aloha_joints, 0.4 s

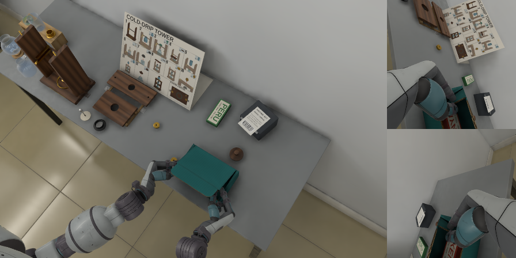R joints -1 12 -9 122 -20 -39 136, 590 -193 96, 84 51 -18, 39 -81 -44, 0, tips 19 42 154, 25 67 156, 9 56 79. L joints 12 15 -31 116 -25 -44 142, 616 -2 93, 69 -70 -18, -59 -69 43, 1, tips 19 -39 154, 25 -64 155, 9 -56 79. Torso joints 506. Base. Camera 290 -377 1461, 33 26 -91, 46 -88 -9
[0.218, 0.258, -0.540, 2.024, -0.442, -0.766, 2.481, 0.01, 0.019, -0.039, 0.154, 0.025, -0.064, 0.155, 0.009, -0.056, 0.079, -0.012, 0.206, -0.150, 2.137, -0.347, -0.684, 2.368, 0.00, 0.019, 0.042, 0.154, 0.025, 0.067, 0.156, 0.009, 0.056, 0.079, 0.506, 0.000, 0.000, 0.000]

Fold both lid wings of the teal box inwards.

[0.222, 0.269, -0.542, 2.023, -0.422, -0.759, 2.478, 0.00, 0.020, -0.043, 0.153, 0.026, -0.060, 0.154, 0.009, -0.056, 0.079, -0.010, 0.226, -0.155, 2.135, -0.322, -0.681, 2.369, 0.00, 0.020, 0.046, 0.153, 0.025, 0.064, 0.155, 0.009, 0.056, 0.079, 0.506, 0.000, 0.000, 0.000]
